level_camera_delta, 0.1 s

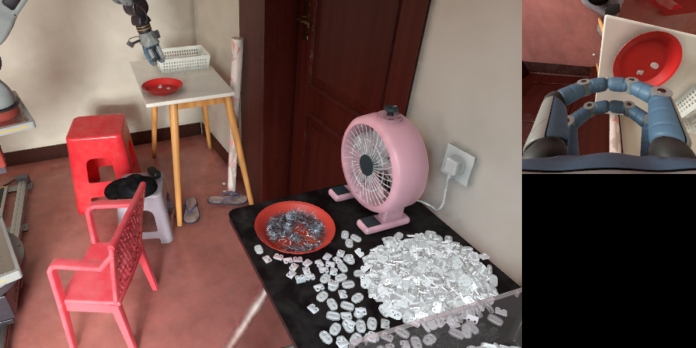R -448 590 1795, 20 97 13, -55 0 84, 0, tips 18 -8 130, 18 6 131, -18 6 130, -18 -6 130. Base. Camera 760, 1 54 84, 100 -1 0

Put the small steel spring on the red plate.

R501501500501500500500t500502499i500496498m500496498r500504498 B508529514
